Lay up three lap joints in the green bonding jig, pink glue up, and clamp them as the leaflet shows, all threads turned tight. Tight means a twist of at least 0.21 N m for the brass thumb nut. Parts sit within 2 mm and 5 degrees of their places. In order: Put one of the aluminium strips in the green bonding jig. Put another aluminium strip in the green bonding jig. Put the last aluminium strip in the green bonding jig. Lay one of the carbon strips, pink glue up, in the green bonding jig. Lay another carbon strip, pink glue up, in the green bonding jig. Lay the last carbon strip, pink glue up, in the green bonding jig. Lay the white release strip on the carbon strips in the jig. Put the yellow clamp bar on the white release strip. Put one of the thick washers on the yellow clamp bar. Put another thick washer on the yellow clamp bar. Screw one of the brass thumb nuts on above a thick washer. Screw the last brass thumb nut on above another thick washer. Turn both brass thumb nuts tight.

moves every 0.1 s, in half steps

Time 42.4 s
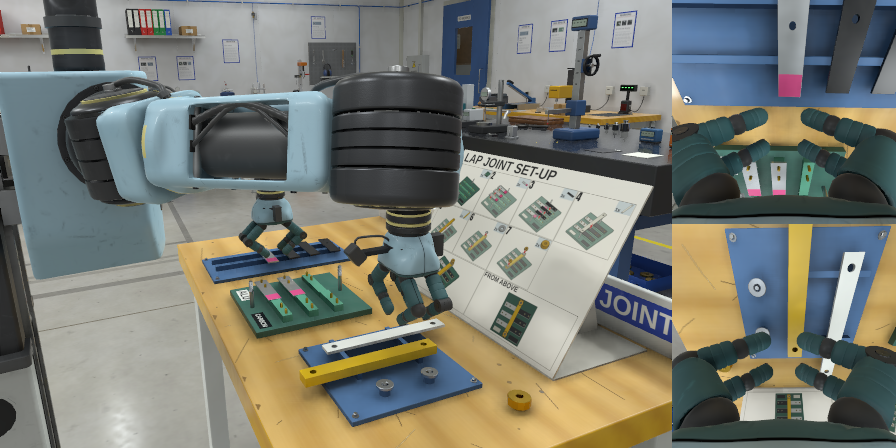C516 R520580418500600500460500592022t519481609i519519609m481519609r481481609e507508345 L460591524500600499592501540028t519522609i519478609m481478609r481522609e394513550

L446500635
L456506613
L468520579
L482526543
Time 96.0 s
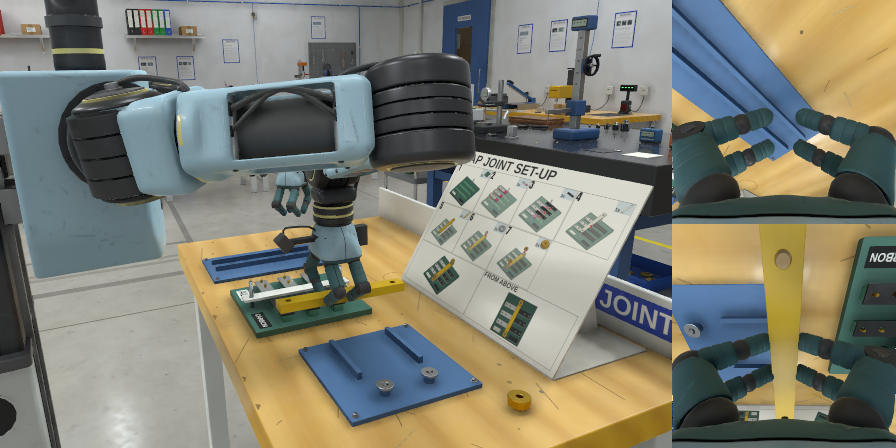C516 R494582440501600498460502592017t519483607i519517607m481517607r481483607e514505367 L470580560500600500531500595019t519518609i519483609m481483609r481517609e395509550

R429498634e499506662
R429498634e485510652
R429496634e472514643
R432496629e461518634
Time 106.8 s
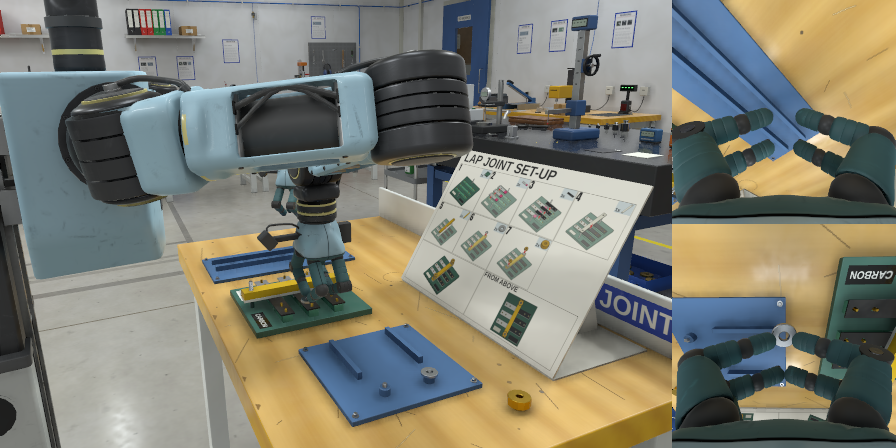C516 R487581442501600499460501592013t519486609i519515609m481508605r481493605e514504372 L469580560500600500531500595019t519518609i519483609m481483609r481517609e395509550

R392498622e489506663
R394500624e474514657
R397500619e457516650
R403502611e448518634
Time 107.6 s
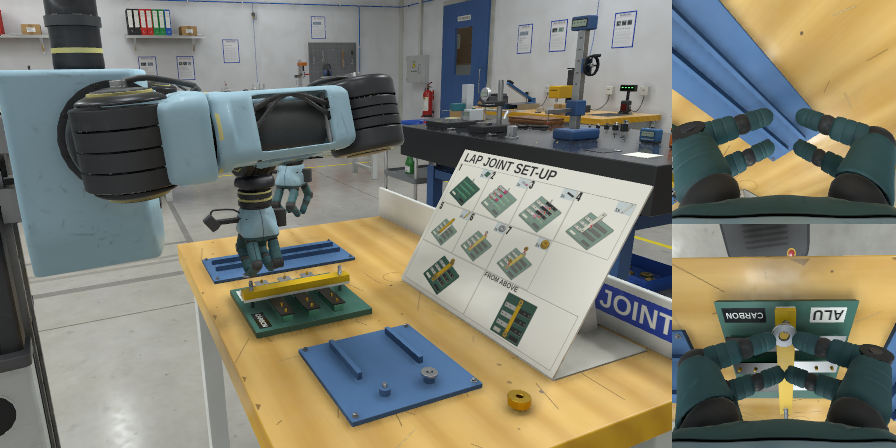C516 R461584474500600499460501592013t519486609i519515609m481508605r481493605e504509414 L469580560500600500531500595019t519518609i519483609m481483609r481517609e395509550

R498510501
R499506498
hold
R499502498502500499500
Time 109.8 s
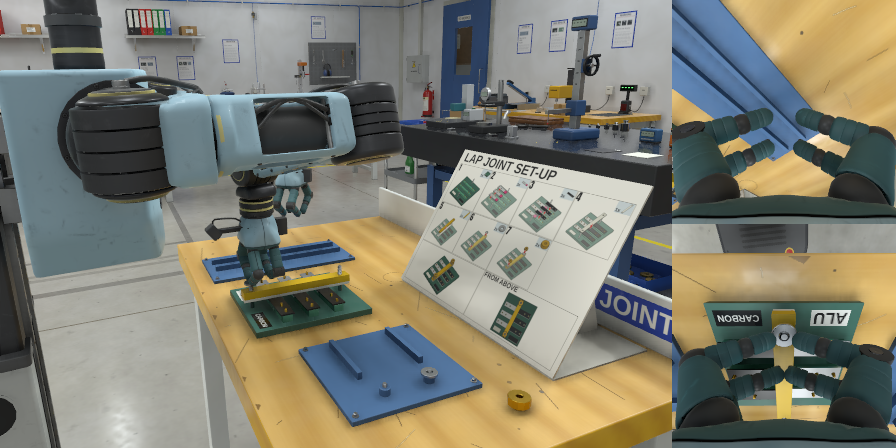C516 R461588474500600500460500591013t519486609i519515609m481508605r481493605e504511415 L469580560500600500531500595019t519518609i519483609m481483609r481517609e395509550

R499500496
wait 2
R499504498
R499508498
R499514498
R499514498
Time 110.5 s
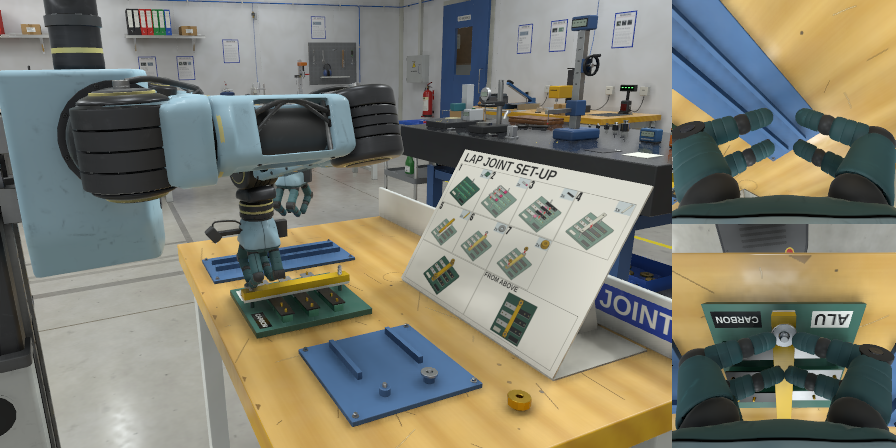C516 R461590474500600500460500591013t519486609i519515609m481508605r481493605e504512415 L469580560500600500531500595019t519518609i519483609m481483609r481517609e395509550

R499510496
R499506496
hold
hold
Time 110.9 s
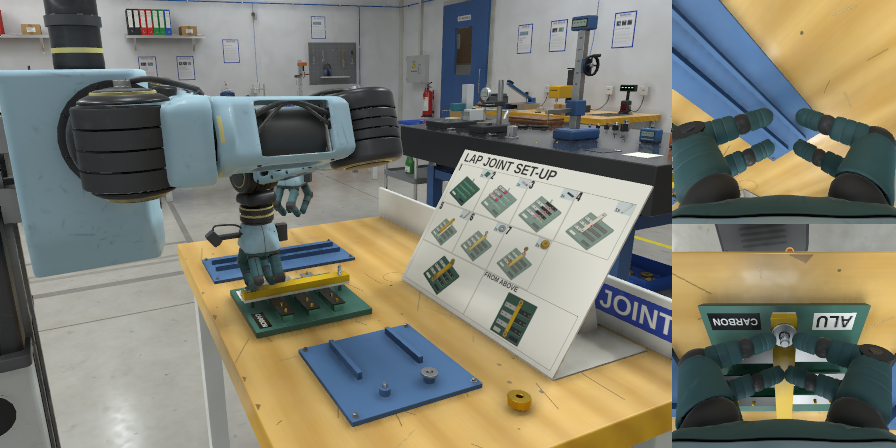C516 R461591474500600500460500591013t519486609i519515609m481508605r481493605e504513415 L469580560500600500531500595019t519518609i519483609m481483609r481517609e395509550

Rt500504498i500494496
Rt500501499i500498499
Rt500499500i500501500m500501500r500499500
Rt500496500i500503500m500503500r500497500
Rt500495500i500505500m500504500r500496500
R499500498
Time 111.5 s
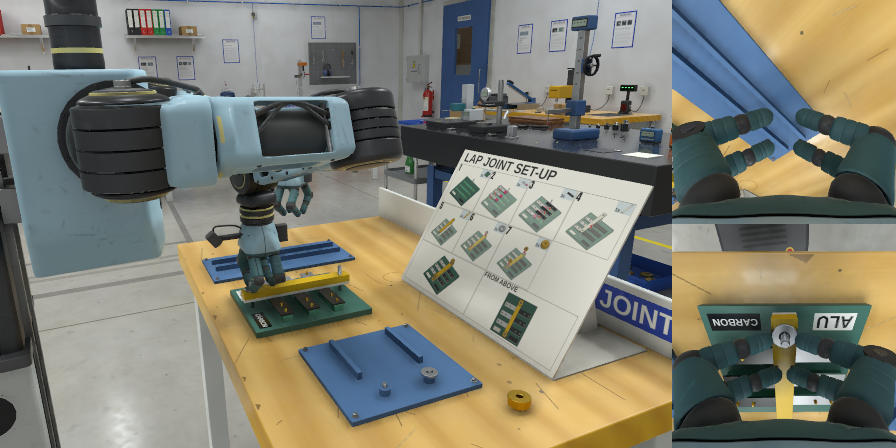C516 R461591474500600500460500591020t519482609i519518609m481511605r481490605e504513415 L469580560500600500531500595019t519518609i519483609m481483609r481517609e395509550

Rt500499500i500502500m500505501r500495501
Ri500499500m500505502r500495502
R499496498t500497500i500502500m500508503r500491503
R499486498m500507502
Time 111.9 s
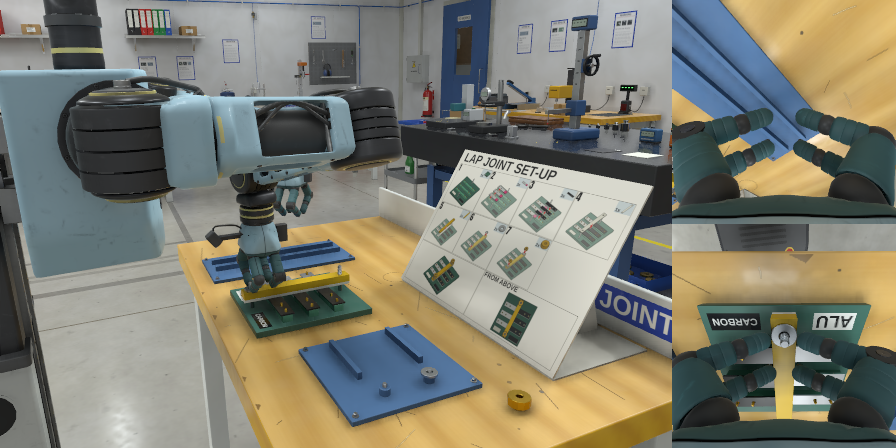C516 R461591474500600500460500591022t519481609i519519609m481516607r481484607e504513415 L469580560500600500531500595019t519518609i519483609m481483609r481517609e395509550

R503470495m500506502r500494502
R519452481
R540442462
R570456438e539464418
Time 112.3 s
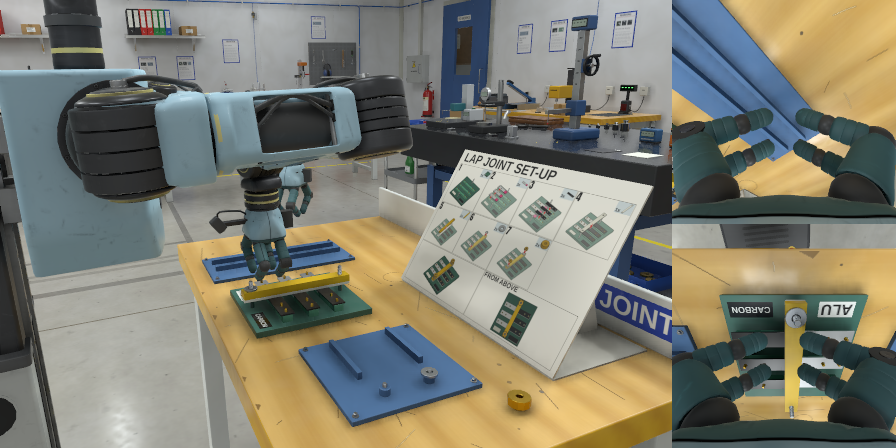C516 R465583471500600501459499591027t519478609i519521609m481521609r481479609e507509411 L469580560500600500531500595019t519518609i519483609m481483609r481517609e395509550

R595478417 Le502498499
R609494407
R614498403
R613502401
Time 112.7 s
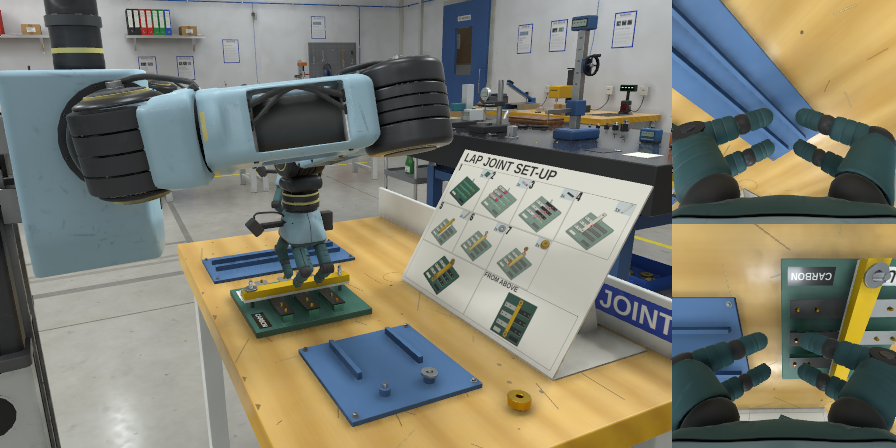C516 R482581457499600501459499591027t519478609i519521609m481521609r481479609e514505390 L469580560500600500531500595019t519518609i519483609m481483609r481517609e395509550

R613502401
R613502401
R613500401
R613500401
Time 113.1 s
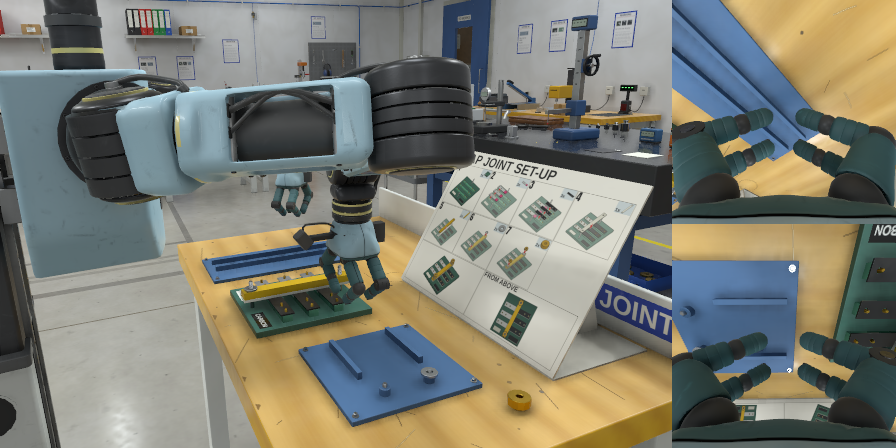C516 R504581438499600501459499591027t519478609i519521609m481521609r481479609e514506366 L469580560500600500531500595019t519518609i519483609m481483609r481517609e395509550

R613500401e474502399
R613504401e471502417
R612510404e473504429
R597534417
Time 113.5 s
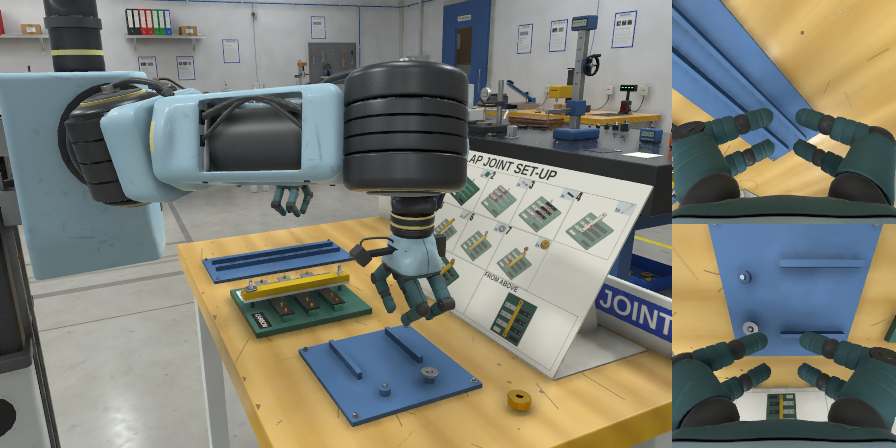C516 R524582421499600501459498591027t519478609i519521609m481521609r481479609e509507349 L469580560500600500531500595019t519518609i519483609m481483609r481517609e395509550

R577560432
R547572456
R521564479
R504542492
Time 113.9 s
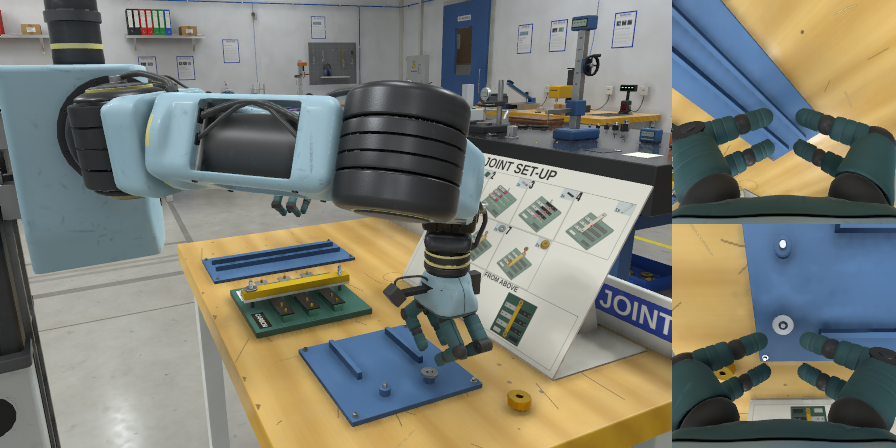C516 R532593414499600501459499591027t519478609i519521609m481521609r481479609e507510346 L470580560500600500531500595019t519518609i519483609m481483609r481517609e395508550

R499524498
hold
R499504498
hold
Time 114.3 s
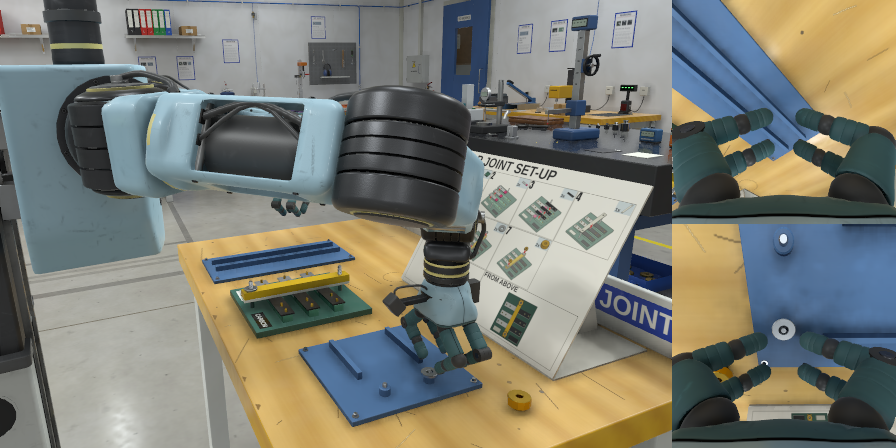C516 R532595414499600500459499591027t519478609i519521609m481521609r481479609e508511347 L469580560500600500531500595019t519518609i519483609m481483609r481517609e395508550

hold
hold
R497502497
R495508497499502498500
R495512497
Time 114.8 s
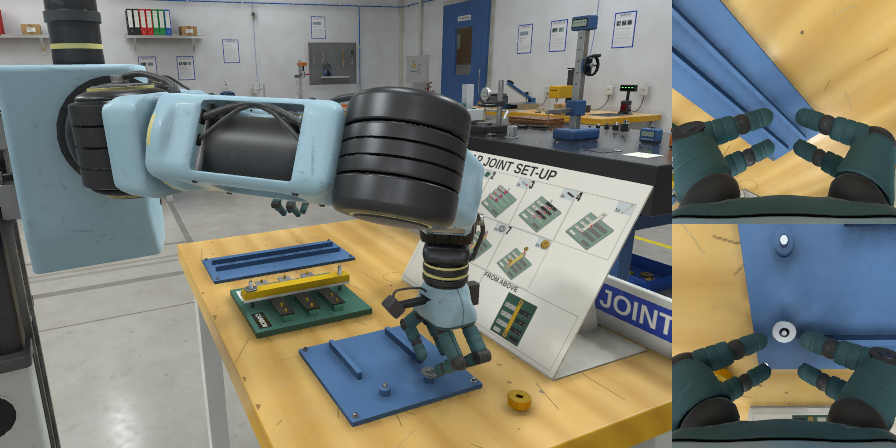C516 R532597414500600500460500592027t519478609i519521609m481521609r481479609e508512347 L469580560500600500531500595019t519518609i519483609m481483609r481517609e395508550

R497512499t500506500i500494500m500494500r500506500
R499510498t500504500i500497500m500497500r500503500
R499506498t500502499i500496498m500496498r500504498
Rt500505500i500495500m500495500r500505500
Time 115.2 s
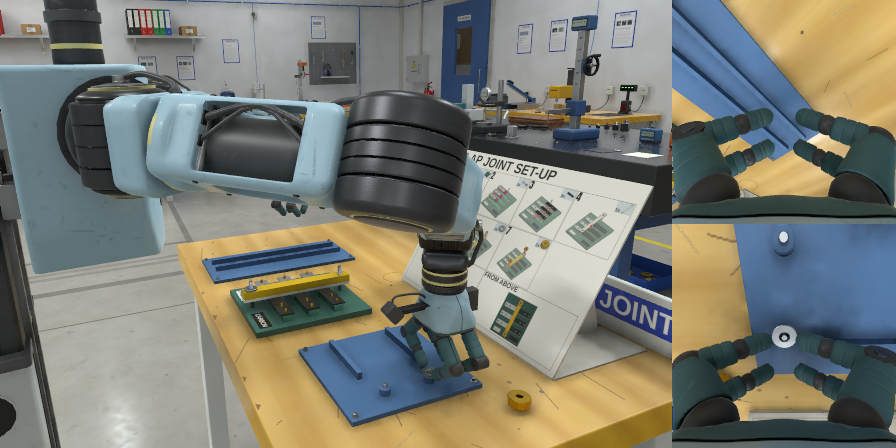C516 R532598414500600500460500592019t519482608i519518608m481518608r481483608e508512347 L469580560500600500531500595019t519518609i519483609m481483609r481517609e395508550

R497500499
Ri500496501m500496501r500504501
Rt500499500i500501500m500496500r500504500
Rt500501499i500498499m500499499r500501499
Rt500504498i500495497m500496497r500504497
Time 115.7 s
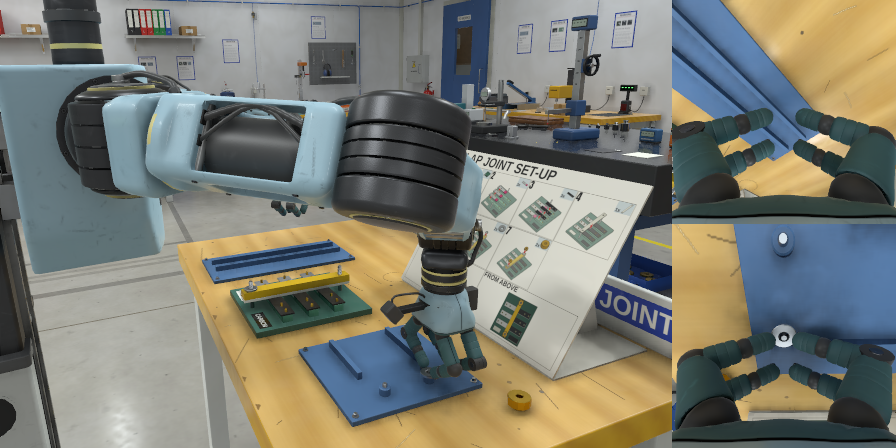C516 R531598414500600500460500592013t519485609i519515608m481512609r481488609e508512347 L469580560500600500531500595019t519518609i519483609m481483609r481517609e395508550

Rt500505497i500493496m500495496r500505496
hold
Rm500498499r500502499
hold
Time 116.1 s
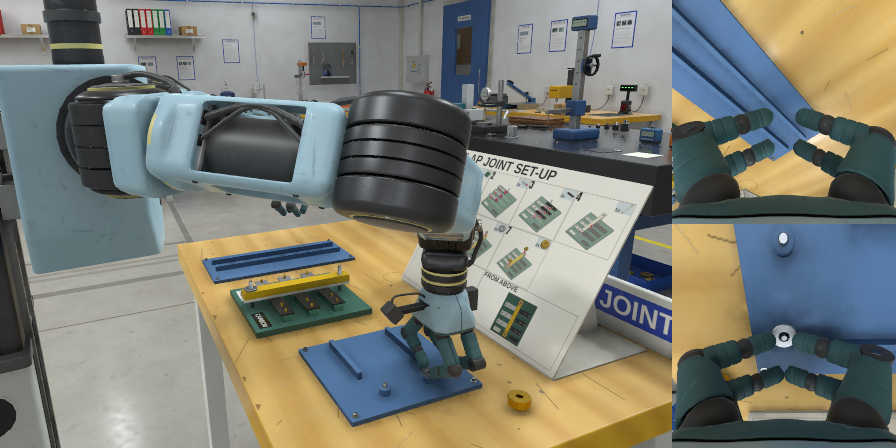C516 R531598414500600500460500592013t519486609i519515608m481508605r481492605e508512347 L469580560500600500531500595019t519518609i519483609m481483609r481517609e395508550

R499496498
R499490498
R499478498
R498464501
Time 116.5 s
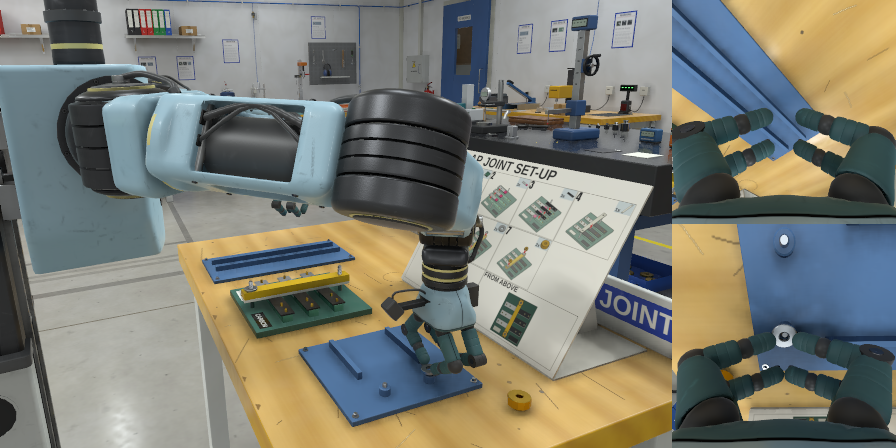C516 R532597413500600500460500592013t519486609i519515609m481508605r481492605e508512347 L469580560500600500531500595019t519518609i519483609m481483609r481517609e395508550

R495448506
R492436515
R479432547
R466438584e527474565
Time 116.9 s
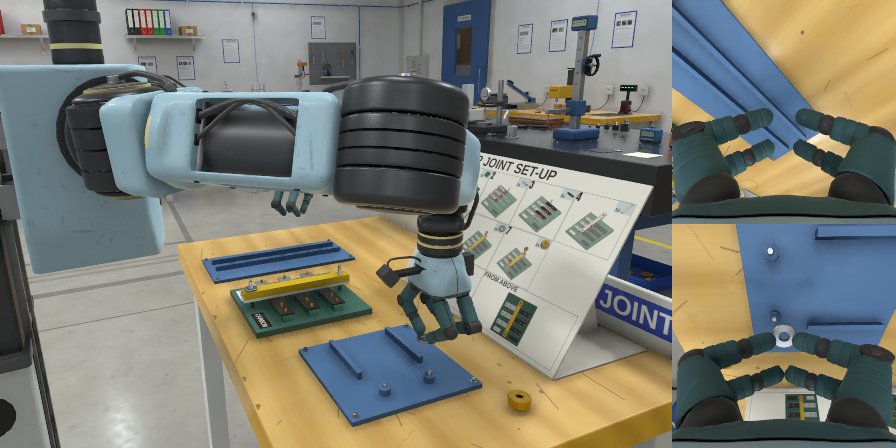C516 R530585418501600500460500592013t519486609i519515609m481508605r481492606e508509347 L469580560500600500531500595019t519518609i519483609m481483609r481517609e395508550

R451460618
R444480635
R440494641
R440500643
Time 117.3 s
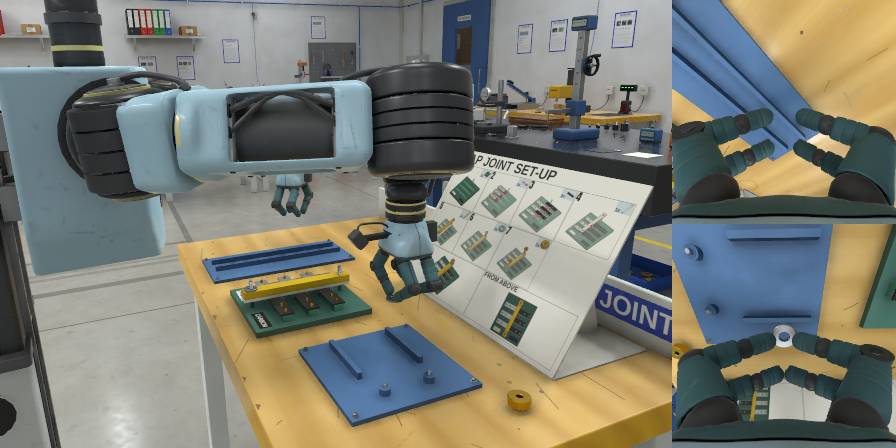C516 R522581439501600499460501592013t519486609i519515609m481508605r481492606e514507366 L469580560500600500531500595019t519518609i519483609m481483609r481517609e395508550

R438500643e506508645
R438500643e493506643
R439500645e479508645
R440502643e466516643
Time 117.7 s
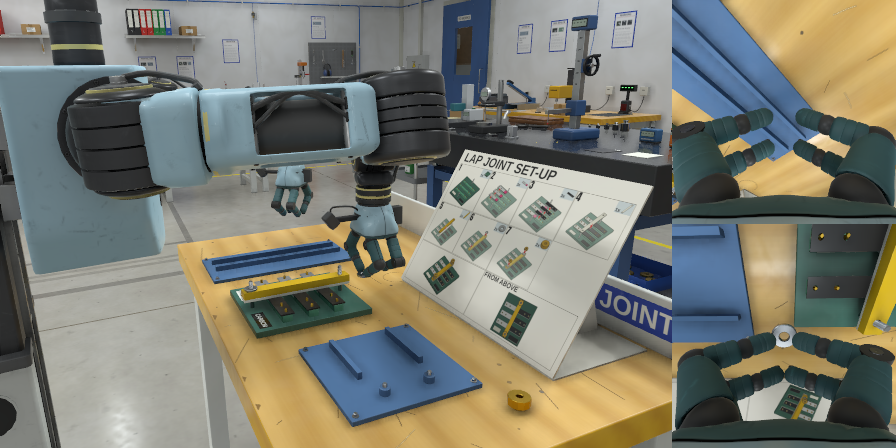C516 R510581468500600499460501592013t519486609i519515609m481508605r481492606e514508391 L469580560500600500531500595019t519518609i519483609m481483609r481517609e395508550

R441500638503498501500e453516637
R446502626
R459512597
R474522563
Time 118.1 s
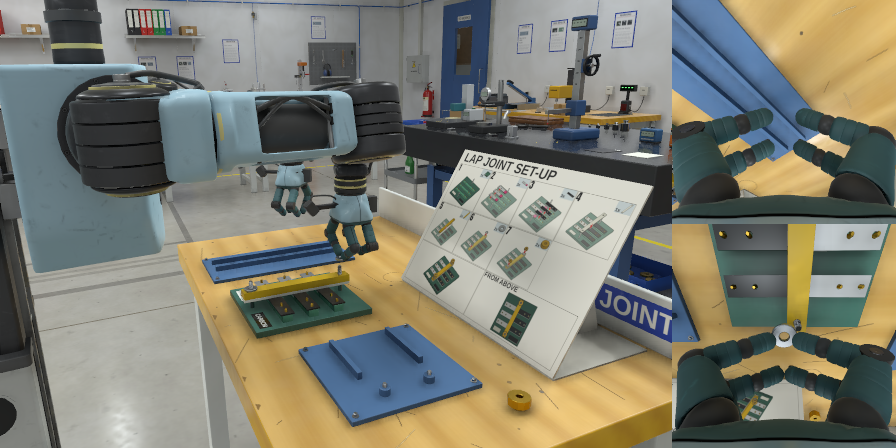C516 R502583489499600498460501591013t519486608i519515609m481508605r481492606e505511413 L469580561500600500531500595019t519518609i519483609m481483609r481517609e395508550

R488522529
R496518508
R499510498
R501506497
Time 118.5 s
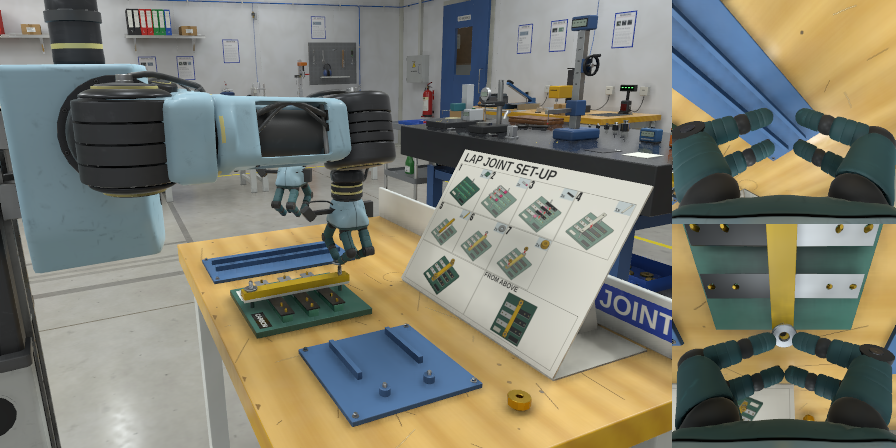C516 R501586492500600500460500591013t519486608i519515609m481508605r481492606e502513417 L469580560500600500531500595019t519518609i519483609m481483609r481517609e395508550

hold
hold
R499500496
hold
hold
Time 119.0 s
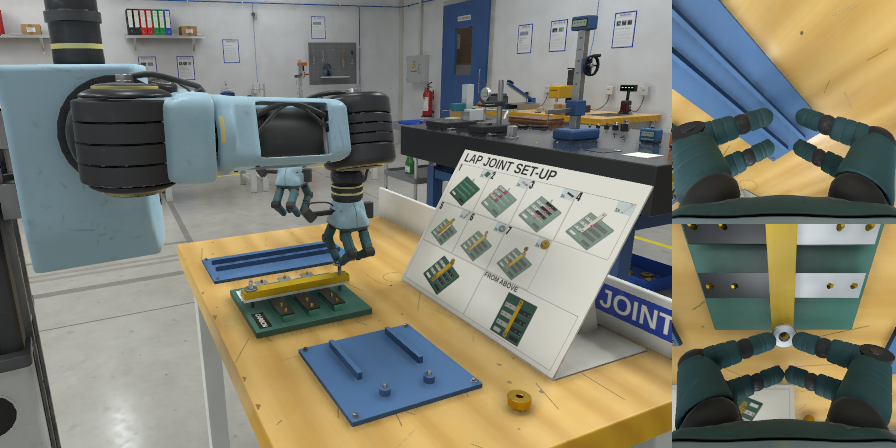C516 R501586492500600500460500591013t519486608i519515609m481508605r481492606e502514417 L469580560500600500531500595019t519518609i519483609m481483609r481517609e395508550

hold
R501500496
R501500496499502498500
R501502496
R499502496
R499506496
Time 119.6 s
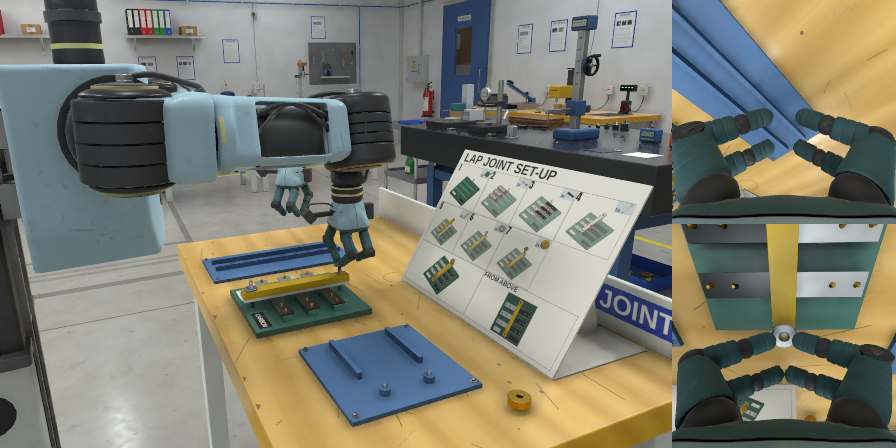C516 R501587492500600499460501592013t519486608i519515609m481508605r481492606e502514417 L469580560500600500531500595019t519518609i519483609m481483609r481517609e395508550

R499508496
hold
R499502498
hold
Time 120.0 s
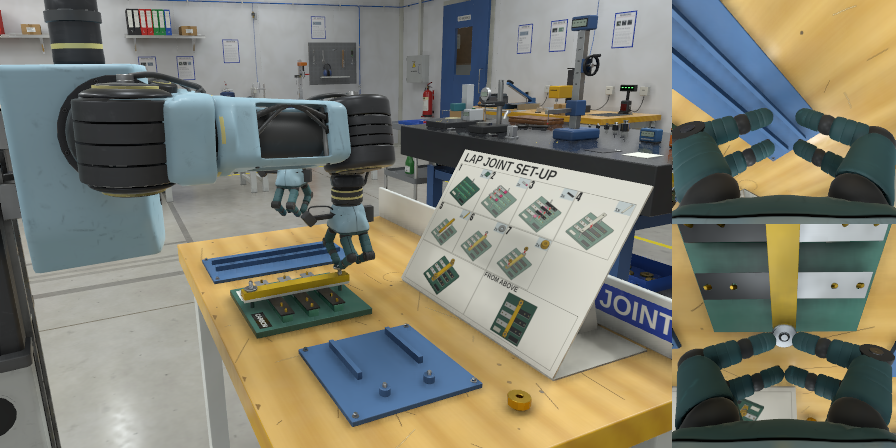C516 R501588492500600499460501592013t519486608i519515609m481508605r481492606e502515417 L469580560500600500531500595019t519518609i519483609m481483609r481517609e395508550

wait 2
R499504496
R499508496
R499514496
R499514498
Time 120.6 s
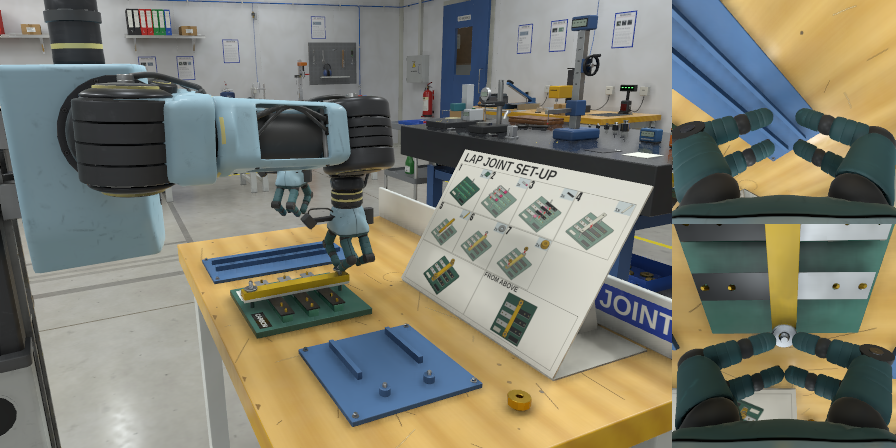C516 R501589492500600499460501592013t519486608i519515609m481508605r481492606e502515417 L469580560500600500531500595019t519518609i519483609m481483609r481517609e395508550

R499512498
hold
hold
hold
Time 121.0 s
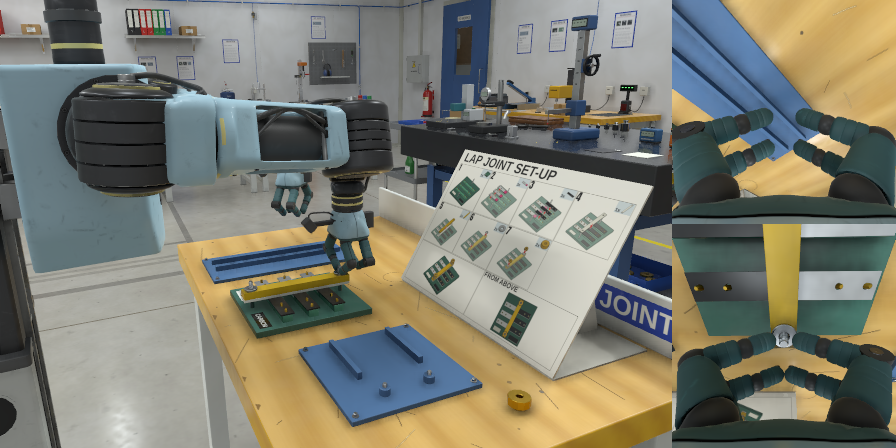C516 R501591492500600499460501592013t519486609i519515609m481508605r481492606e502516418 L469580560500600500531500595019t519518609i519483609m481483609r481517609e395508550

Rt500502499i500496498 Lt500501500i500499500m500499500r500501500
Rt500499500i500500499
Rt500498500i500502500m500502500r500498500
Rt500496500i500504500m500504500r500496500
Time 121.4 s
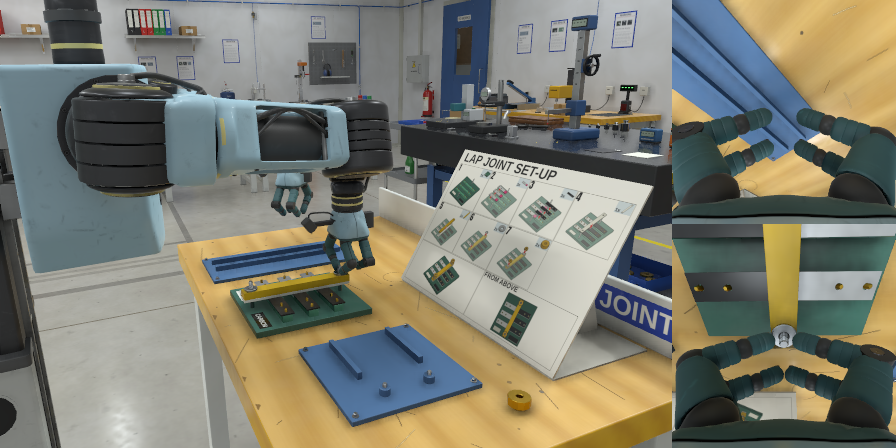C516 R501591492500600499460501592015t519484609i519516608m481509606r481491606e502516418 L469580560500600500531500595021t519518609i519482609m481482609r481518609e395508550

hold
Rt500499500i500501500m500506501r500494501
Rm500506502r500494502
Rm500505503r500495503
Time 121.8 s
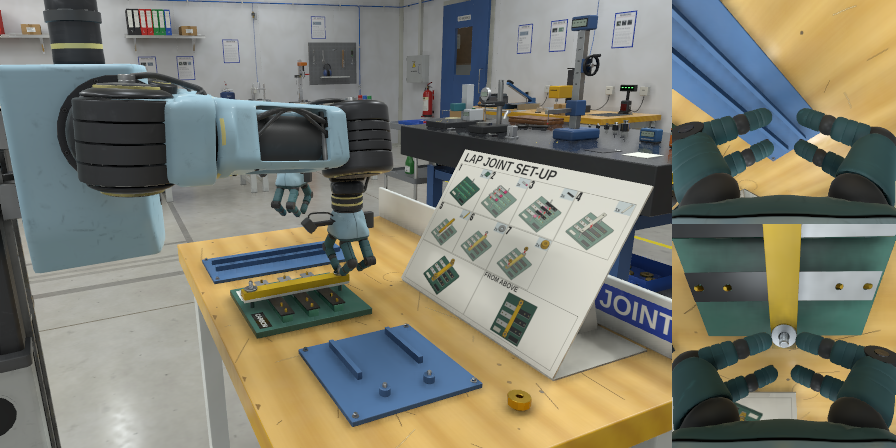C516 R501591492500600499460501592019t519482609i519518608m481515607r481485607e502516418 L469580560500600500531500595021t519519609i519482609m481482609r481518609e395508550

R499494496t500495500i500505500m500508502r500491502 L499490498t500505500i500495500m500495500r500505500
R499484496i500505501m500507502r500493502 L499478498
R499466496 L479468500500490500500
R499446498 L443466506500474500500t500501500
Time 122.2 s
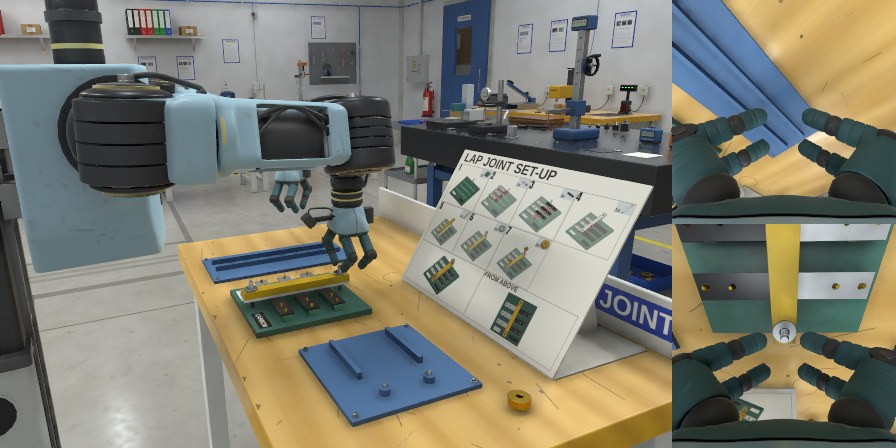C516 R501588492500600499460501592028t519478609i519522609m481522609r481478609e502515417 L468577561500600500528500596030t519523609i519477609m481478609r481523609e394507550

R499438498 L403472512500456500500
R497446497i500501500r500499500e503470497 L371484518500440500500
R497466497 L355494521500430500500
R499482498 L350498523501424502500
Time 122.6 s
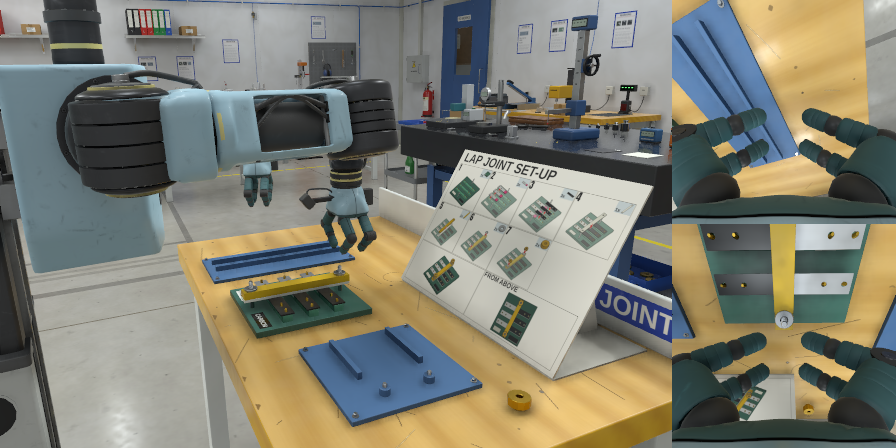C516 R501579492501600499460501592030t519477609i519523609m481523609r481477609e503510416 L446574564501600500492500600030t519523609i519477609m481477609r481523609e374509548

R501494497 L355502521501428502500
L367506517499438503500
L395514512499454503500
L435524506499472503500
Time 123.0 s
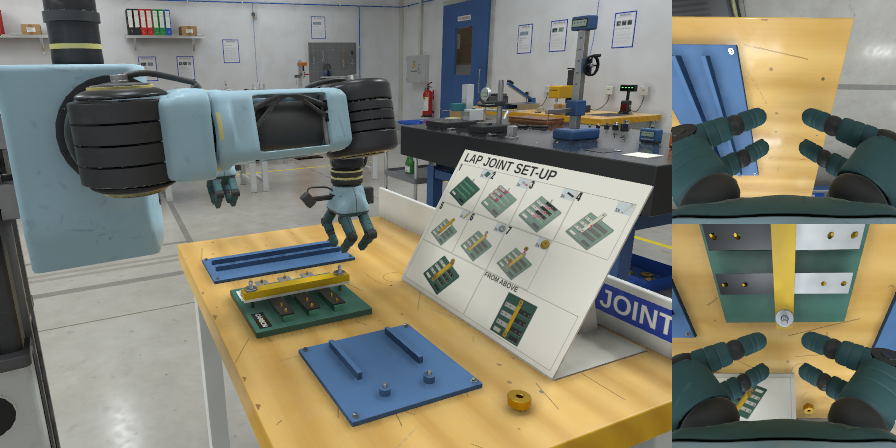C516 R501579492500600499460501592030t519477609i519523609m481523609r481477609e503510416 L426575568501600500460500592030t519523609i519477609m481477609r481523609e354513540

L470526503
hold
L497506499
hold
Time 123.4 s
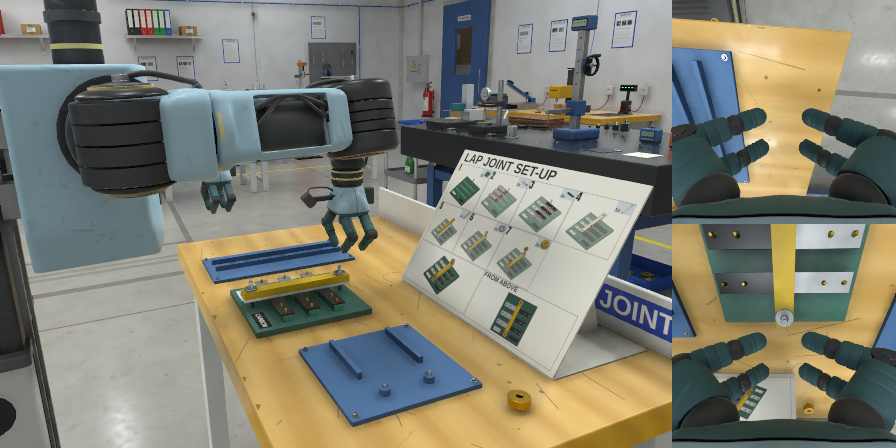C516 R501579492500600499460501592030t519477609i519523609m481523609r481477609e503510416 L422579569500600500455500589030t519523609i519477609m481477609r481523609e352513539

hold
hold
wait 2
L503498495
hold
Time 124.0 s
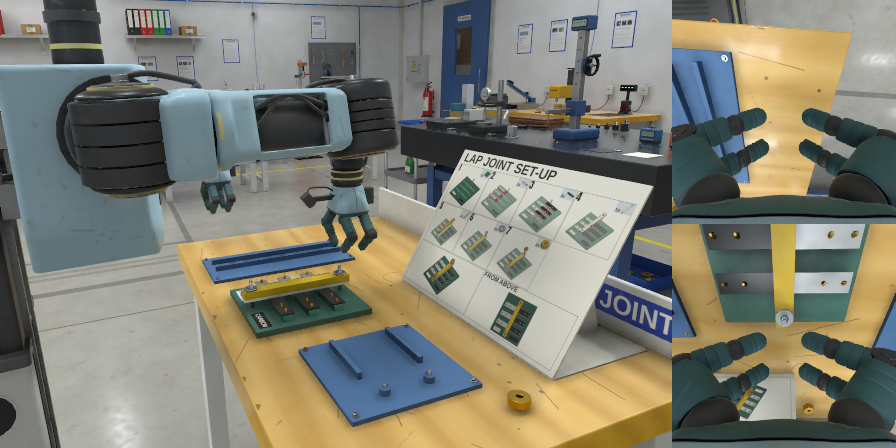C516 R501579492500600499460501592030t519477609i519523609m481523609r481477609e503510416 L422579568500600500455500590030t519523609i519477609m481477609r481523609e352513539

hold
hold
hold
B500500497
B501501490
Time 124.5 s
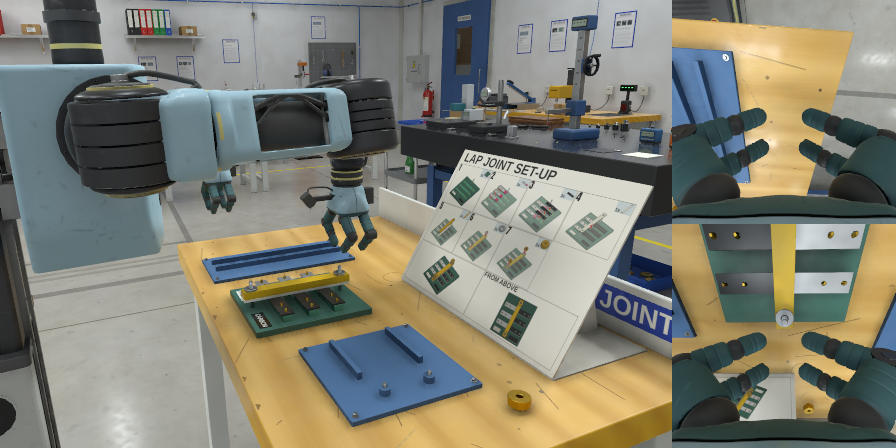C516 R501579492500600499460501592030t519477609i519523609m481523609r481477609e503510416 L422579568500600500455500590030t519523609i519477609m481477609r481523609e352513539

B502502478
B503503466
B504503455
B505504446
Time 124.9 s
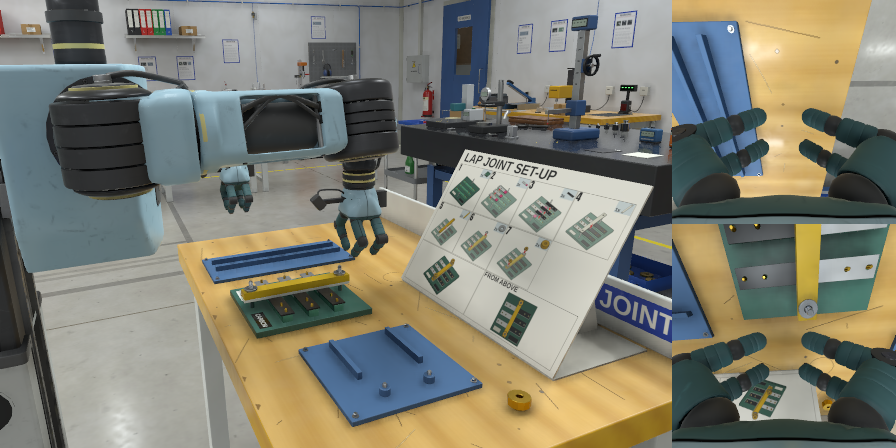C516 R507579485500600499467501595030t519477609i519523609m481523609r481477609e503510408 L434579568500600500462500593030t519523609i519477609m481477609r481523609e364513544

B506504437
B506505430
L499498496 B507505425
R497498497502500499500 B507506422
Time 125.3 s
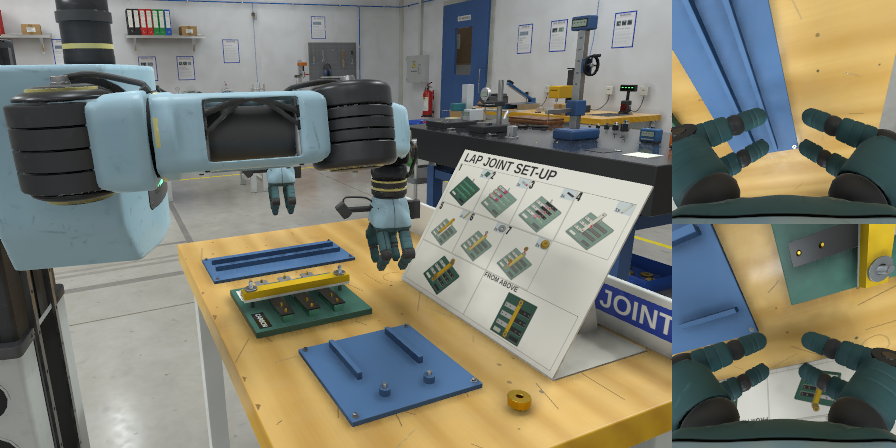C516 R520579464500600499489501599030t519477609i519523609m481523609r481477609e500510392 L467579560500600500484500599030t519523609i519477609m481477609r481523609e391513553

B507506420
B507506420
B507505422
B507505426
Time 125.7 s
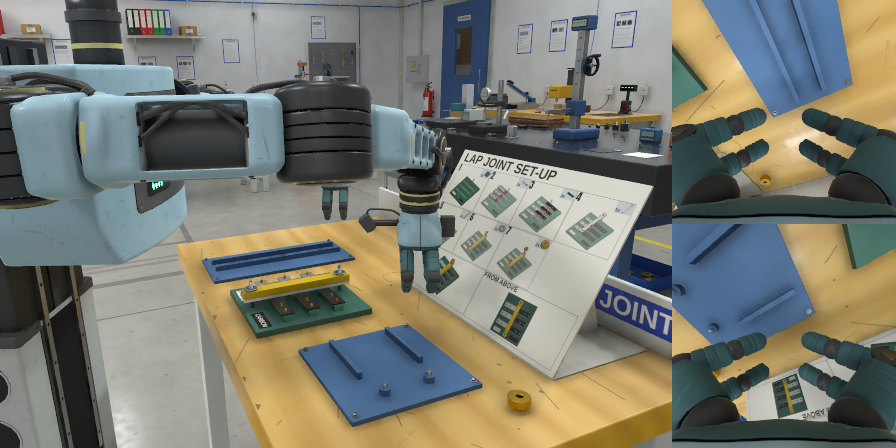C516 R528579439500600500512500599030t519477609i519523609m481523609r481477609e492510373 L499579545499600500507500600030t519523609i519477609m481477609r481523609e424513555

B506505432
B505504439
B505504447
R497498499 B504503456
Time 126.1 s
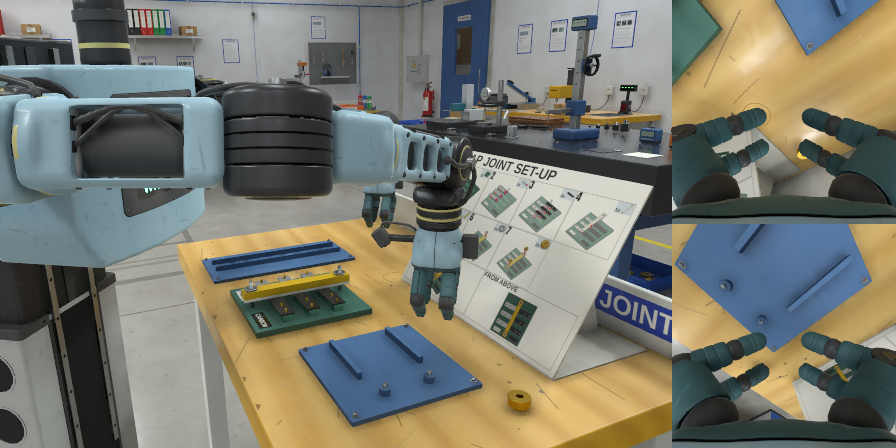C516 R530579420500600500529500596030t519477609i519523609m481523609r481477609e482510360 L519579530499600500524500597030t519523609i519477609m481477609r481523609e449513552

B503502467
B502501479
hold
hold
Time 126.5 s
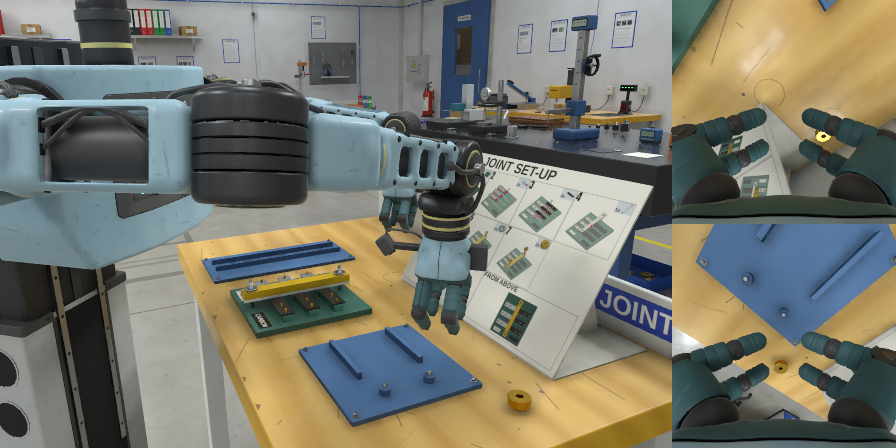C516 R531579410500600500537500593030t519477609i519523609m481523609r481477609e479510356 L529579520500600500532500595030t519523609i519477609m481477609r481523609e459513549

hold
hold
hold
R497488499500496500500t500504501i500495500m500495500r500505500 L499484498t500502501i500497501m500497501r500502501
